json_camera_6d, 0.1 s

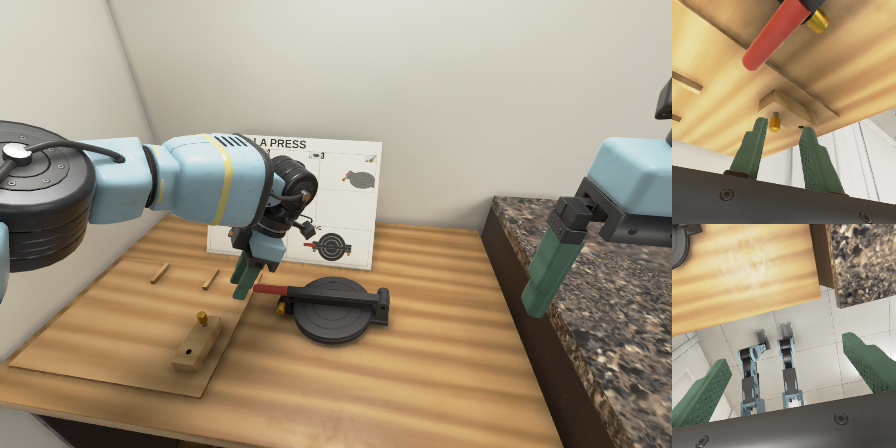R 215 63 232, 1 82 58, 99 9 -14, 110. L -173 109 553, -47 84 27, 37 47 -80, 33. Base. Head 8 34. Camera 1313, 0 -83 -56
{"right": {"position": [0.215, 0.063, 0.232], "rotation": [0.169, -0.569, 0.805, 0.986, 0.091, -0.142], "gripper": 0.110}, "left": {"position": [-0.173, 0.109, 0.553], "rotation": [0.799, 0.275, 0.535, 0.375, 0.469, -0.800], "gripper": 0.033}, "base": [0.000, 0.000, 0.000], "head": [0.148, 0.600]}

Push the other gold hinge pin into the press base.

{"right": {"position": [0.215, 0.062, 0.232], "rotation": [0.169, -0.569, 0.805, 0.986, 0.091, -0.142], "gripper": 0.110}, "left": {"position": [-0.200, 0.112, 0.547], "rotation": [0.698, 0.326, 0.638, 0.467, 0.468, -0.750], "gripper": 0.033}, "base": [0.000, 0.000, 0.000], "head": [0.147, 0.600]}
